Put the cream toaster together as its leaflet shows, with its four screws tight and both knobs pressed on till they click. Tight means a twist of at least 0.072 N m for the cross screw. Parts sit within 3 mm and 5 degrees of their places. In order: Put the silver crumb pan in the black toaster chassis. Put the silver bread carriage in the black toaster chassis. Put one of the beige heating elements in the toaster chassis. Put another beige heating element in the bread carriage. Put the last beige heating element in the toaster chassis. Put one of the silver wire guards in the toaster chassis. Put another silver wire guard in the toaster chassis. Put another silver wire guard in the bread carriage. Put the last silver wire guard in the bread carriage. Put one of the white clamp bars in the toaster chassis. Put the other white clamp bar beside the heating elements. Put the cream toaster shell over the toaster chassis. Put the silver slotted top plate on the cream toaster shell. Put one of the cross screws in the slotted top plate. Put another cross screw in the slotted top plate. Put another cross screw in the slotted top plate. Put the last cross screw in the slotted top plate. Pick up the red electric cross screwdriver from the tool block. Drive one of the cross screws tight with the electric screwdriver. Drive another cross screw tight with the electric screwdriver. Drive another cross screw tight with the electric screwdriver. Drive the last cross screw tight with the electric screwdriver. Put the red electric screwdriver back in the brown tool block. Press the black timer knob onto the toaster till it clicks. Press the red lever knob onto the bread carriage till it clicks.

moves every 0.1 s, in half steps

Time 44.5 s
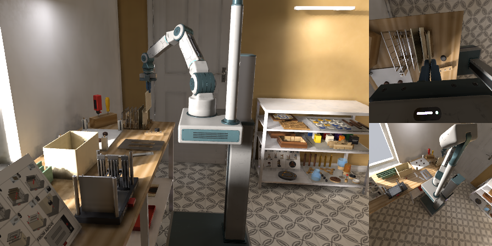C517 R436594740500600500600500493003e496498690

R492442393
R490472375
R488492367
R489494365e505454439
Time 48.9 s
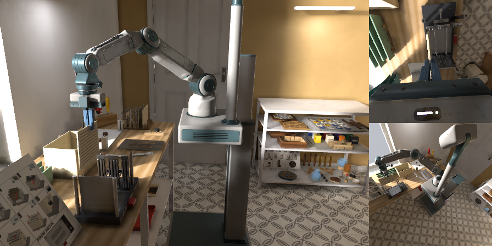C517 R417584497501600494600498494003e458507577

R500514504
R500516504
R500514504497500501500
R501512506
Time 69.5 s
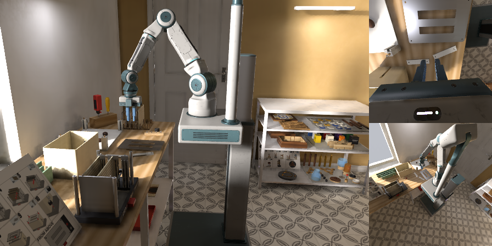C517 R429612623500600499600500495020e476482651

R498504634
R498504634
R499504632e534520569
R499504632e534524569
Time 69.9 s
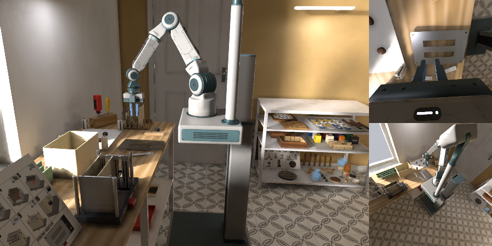C517 R428612654500600499600500494020e483485665

R498504634e534526566
R498502634
R496502633
R498504634
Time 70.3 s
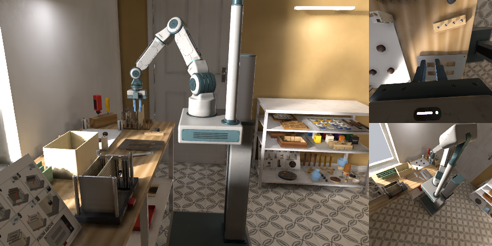C517 R428613678500600499600500494020e489491678

R499504632
R499504632
R497504631
R496504633e515554555
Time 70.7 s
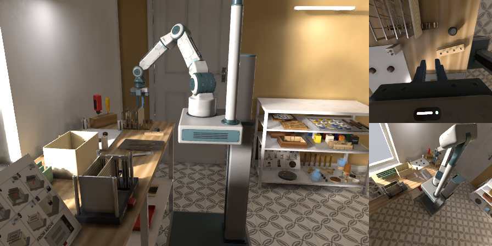C517 R427614708500600499600500494020e493500690

R499504632e513558551
R499504632e506562546
R497504624e499562539
R497502602
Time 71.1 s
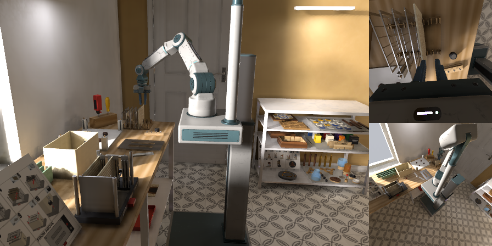C517 R427615735500600499600500494020e495512699

R499502575
R499500539
hold
hold
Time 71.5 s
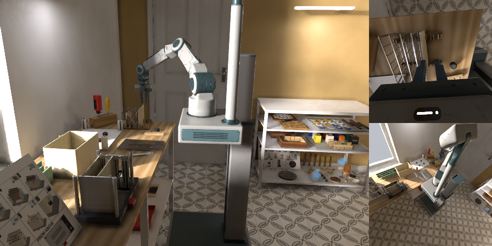C517 R427615745500600499600500494020e494518702

hold
R485512502
R472526503
R471538501
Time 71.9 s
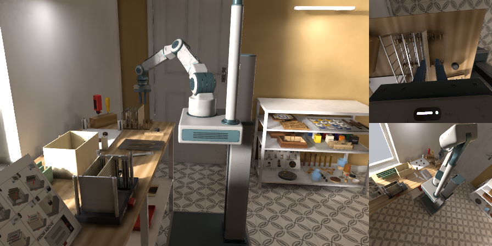C517 R424617746500600499600500494020e491521703

R483538501
R494538501
R497534501
R500522500
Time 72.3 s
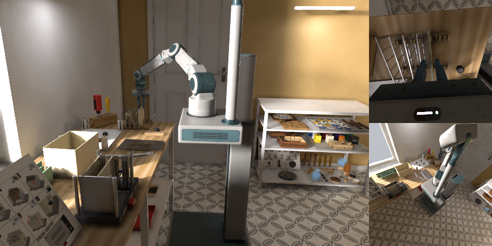C517 R422625746500600499600500494020e488526704

R500508500
hold
R500500500500500500480
hold
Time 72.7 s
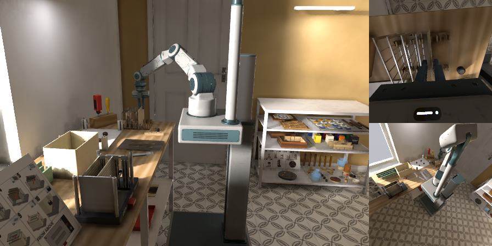C517 R422626746500600499600500494003e488527704

hold
hold
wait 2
R500476500
R500450500
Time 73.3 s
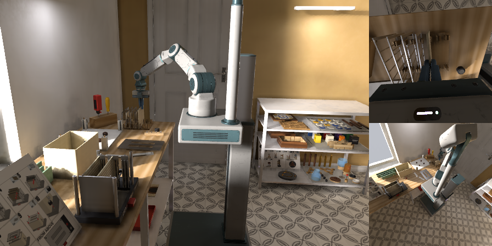C517 R422625746500600499600500494003e488526704

R500428500
R499418497
R500398493
R502384482e522440476
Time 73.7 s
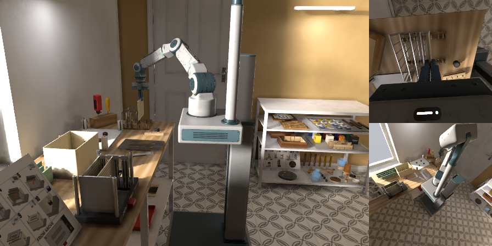C517 R422609746500600499600500494003e491517700

R507400445
R510432407
R509464378
R510480369497500501500
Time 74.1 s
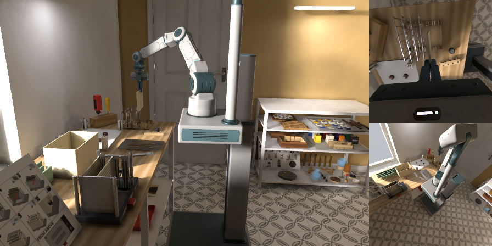C517 R423593729499600500600501494003e496501692

R512490365
R514492367e516444449
R512492365
R512492365497500498500
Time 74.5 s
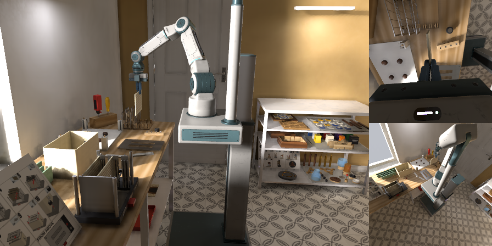C517 R426591702499600499600501494003e500488680

R512492365
R512492365
R512490365497500501500
R510490364
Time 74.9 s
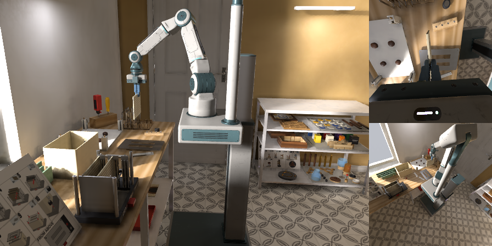C517 R428590678500600498600500494003e500479667

R512492365
R511492367e498476444
R511490367
R511490367497498501500
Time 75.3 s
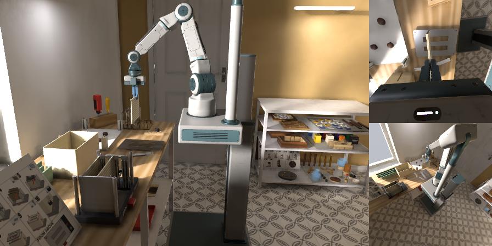C517 R431588647500600497600500494003e499473655

R512492365
R512492365
R511490367
R511490367
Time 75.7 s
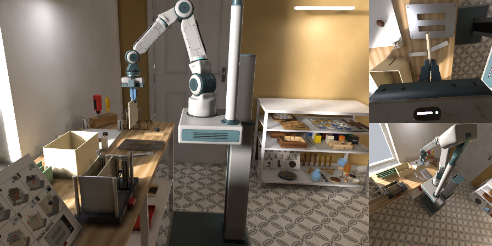C517 R433586620500600497600500494003e497470643

R509490366497500501500
R509492366496500500500
R511492367
R511492367
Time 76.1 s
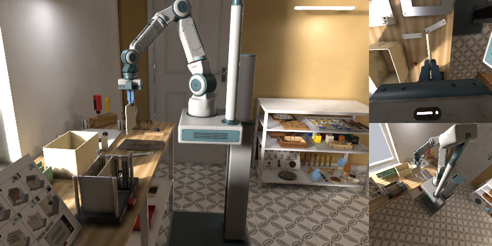C517 R436584593500600495600500494003e492470635

R512490365
R512490365
R511492367497500501500
R511492367e444524450
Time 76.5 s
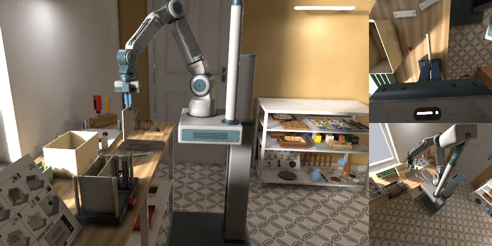C517 R438583565501600495600499494003e482473625

R511492367
R511490367497500501500
R512490365
R512490365497498501500
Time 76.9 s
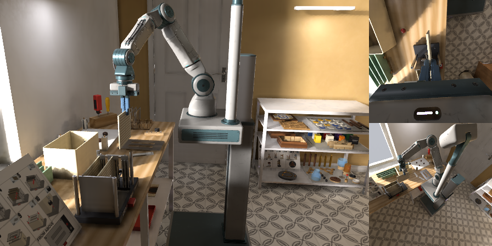C517 R441581538501600494600499494003e472479612

R511492367
R511492367497500501500
R513494368
R511498374497500501500
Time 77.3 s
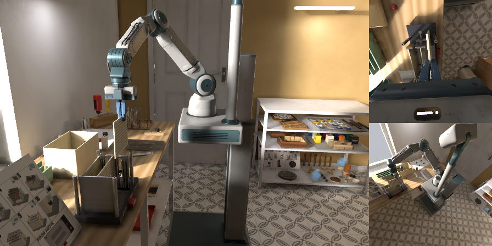C517 R443580514501600494600499495003e466489593

R509512404
R505522439
R502518475
R500506493
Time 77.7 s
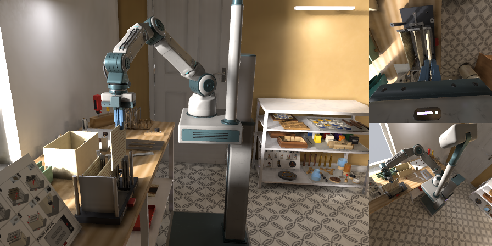C517 R444583496501600494600499495003e464496582

hold
hold
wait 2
R501498503
hold
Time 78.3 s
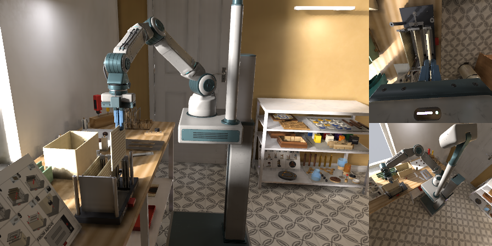C517 R444583496501600493600499495003e464496582

hold
R500498500
hold
R500500500
R500506500
R500512500e492508502
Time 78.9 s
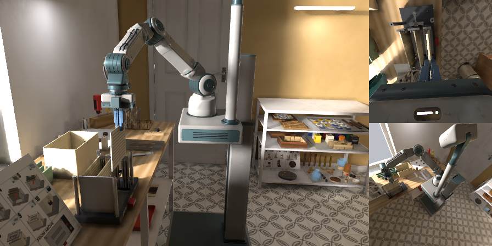C517 R444584496501600493600499495003e464496582

R500516500
R499516502
R501514506
R500512507
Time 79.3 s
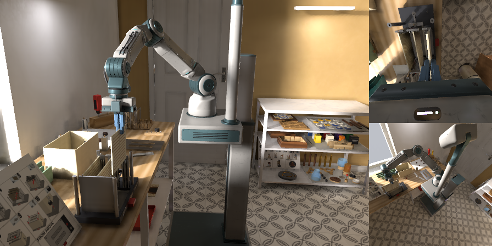C517 R444587497501600493600499495003e462498582

R500510504502500501500
R499510497504500500500
R500510493507500500500
R501510491510500499500
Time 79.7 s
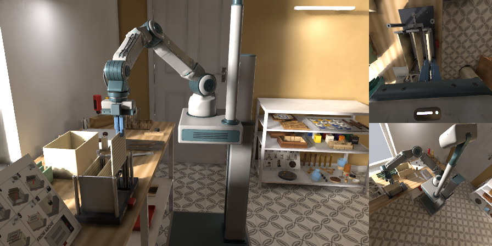C517 R444589496501600497600499495003e462499580

R500510493
R502512494504500500500
R499510497
R498506499
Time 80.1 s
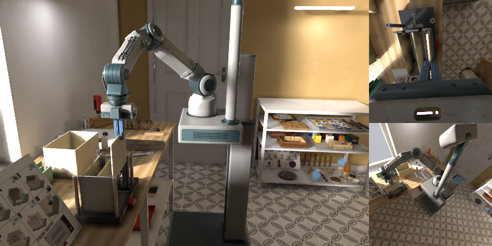C517 R444592495501600500600499495003e462502576

hold
R500500500
hold
hold
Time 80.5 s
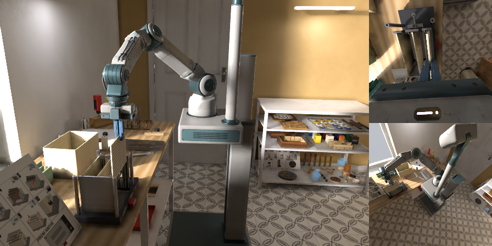C517 R444592495501600500600499495003e462502576

hold
R500524500
R499552502
R499580502
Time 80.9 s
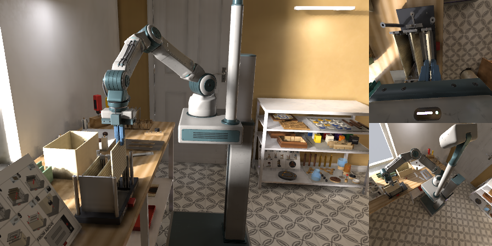C517 R444597495501600500600499495003e461504575

R500592500
R500592500
R500582500
R499560502
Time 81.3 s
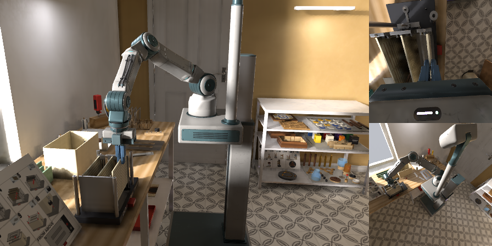C517 R444617495501600500600499495003e458512570

R500540500
R500518500
hold
hold
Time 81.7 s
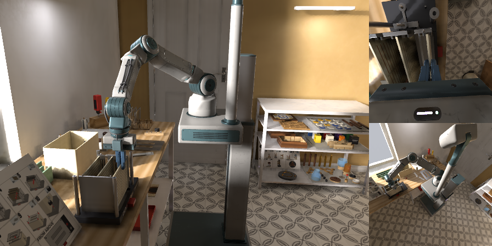C517 R444621495501600500600499495003e457515569

R499500502500500500515
R499500502500500500511
hold
hold
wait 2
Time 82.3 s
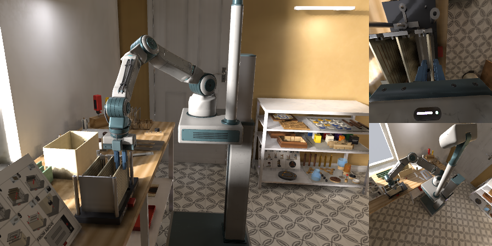C517 R444621495501600500600499495014e457515569

R501472503
R500448512500500500506e501472524
R496438547
R492452590
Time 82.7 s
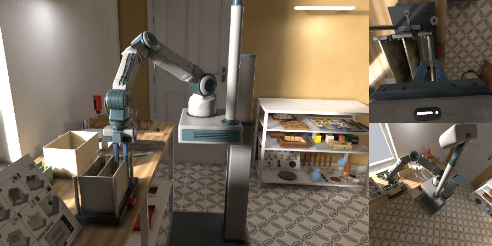C517 R444613499501600500600499495020e457509574

R490470619
R492490632
R492500635
R491502634
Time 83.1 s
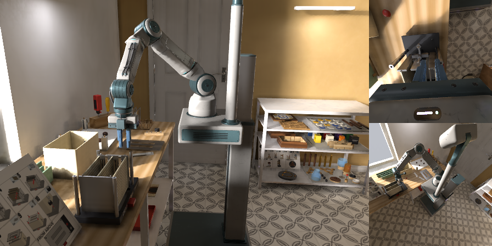C517 R442609521500600500600499495020e459496592

R491504634e508460588
R491506634
R491506634
R491504634
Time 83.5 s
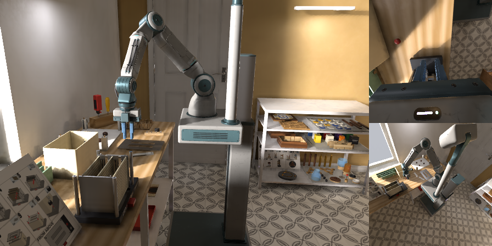C517 R440610552501600499600499495020e462488610

R491506634
R490506636
R490506636
R491504634e525486580
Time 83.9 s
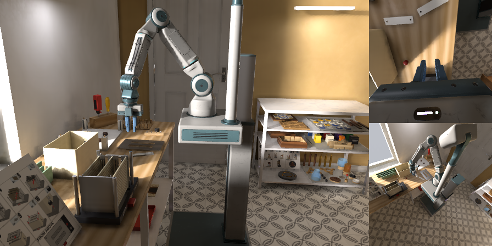C517 R438611579500600499600500495020e467482625

R492506632
R491506634
R489506633
R491506634
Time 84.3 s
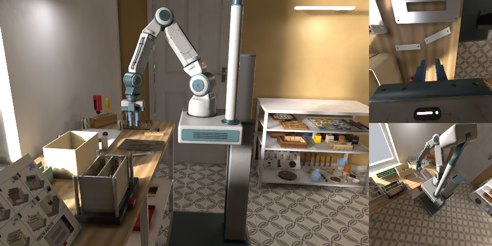C517 R436612603500600499600500495020e473481641

R491506634500502500500
R491506634
R489504633e532512577
R491506634e532516577
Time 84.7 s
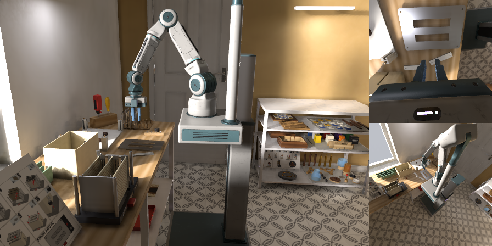C517 R434613633500600499600500494020e479482656

R491506634e532520573
R491506634e533522568
R490506631e531526567
R491506634e529530566
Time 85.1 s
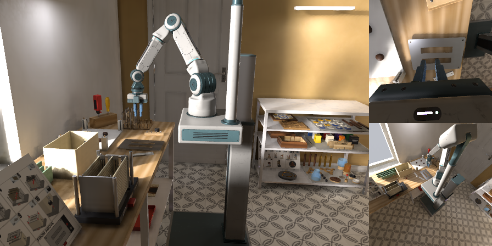C517 R432615657500600499600500494020e486487671

R491506634e529534563
R491506634e528538560
R490506631e525540558
R489504633e521544556
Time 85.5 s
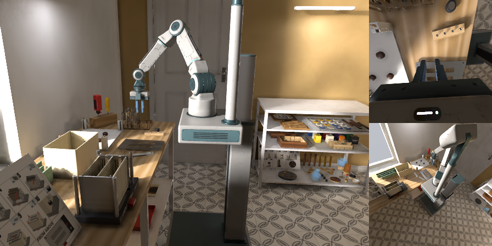C517 R430616688499600499600501494020e492494684

R491506634e518548554
R491506634e514552552
R492506632e509556549
R490506631e504560545
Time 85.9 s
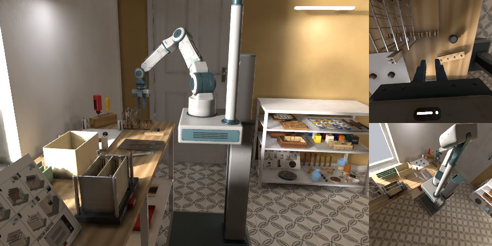C517 R428617715499600499600501494020e496505695

R490506631e499566542
R490506627503502499500e492568538
R491504603
R493502574
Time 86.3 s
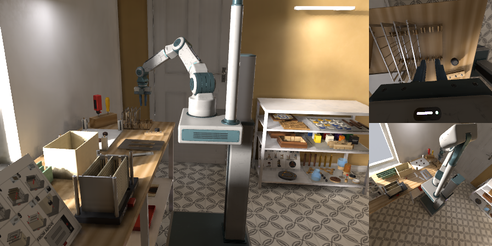C517 R427618738499600499600500493020e495518703

R495500537
R499500513
R499500502500500500500
hold
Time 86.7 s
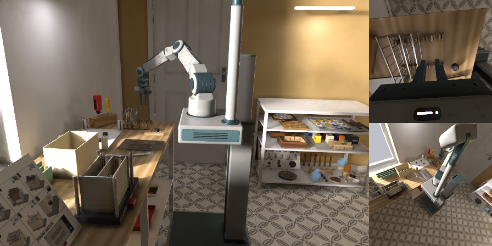C517 R426619746499600499600500493020e494522704

hold
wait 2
R501500498
hold
hold
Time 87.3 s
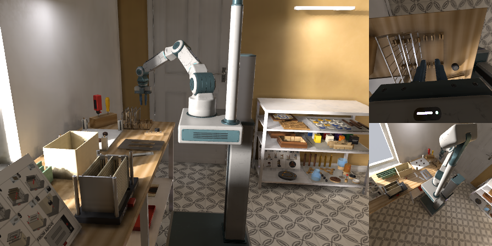C517 R426619745500600499600500493020e494521704

hold
R478506500
R456512503
R442520501
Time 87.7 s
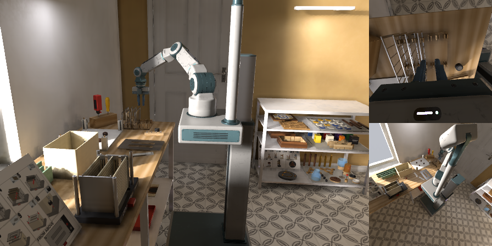C517 R422620746499600499600501493020e490524704

R448526503
R468532501
R487534501
R500522500
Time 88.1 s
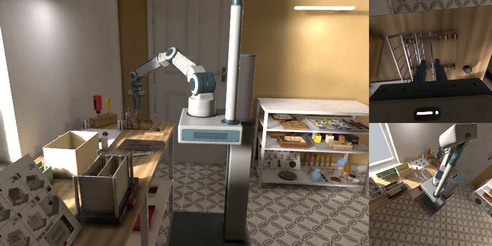C517 R415626746500600499600500493020e483532704

hold
R500500500
hold
R500500500500500500480
